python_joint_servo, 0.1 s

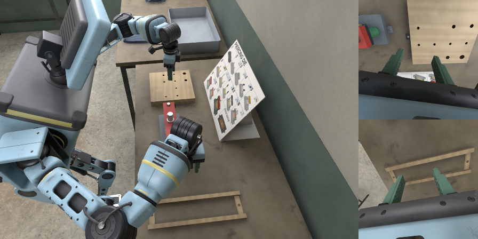R joints 124 50 -80 101 96 -103 -37, 511 -269 1004, 0 0 -100, 100 0 0, 60. L joints 127 49 -83 101 98 -102 -142, 510 260 1005, 0 0 -100, 26 96 0, 60. Torso joints 379. Base. Camera 446 -709 1757, 7 66 -75, 99 -11 -1
right.servo_j([2.170, 0.871, -1.389, 1.769, 1.679, -1.801, -0.654])
right.gripper.move(0.060)
left.servo_j([2.213, 0.856, -1.444, 1.769, 1.707, -1.776, -2.475])
left.gripper.move(0.060)
torso.move(0.379)
base.move(0.000, 0.000, 0.000)

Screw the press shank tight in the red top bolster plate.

right.servo_j([2.158, 0.871, -1.396, 1.769, 1.673, -1.793, -0.657])
left.servo_j([2.179, 0.854, -1.421, 1.769, 1.687, -1.782, -2.476])
torso.move(0.383)
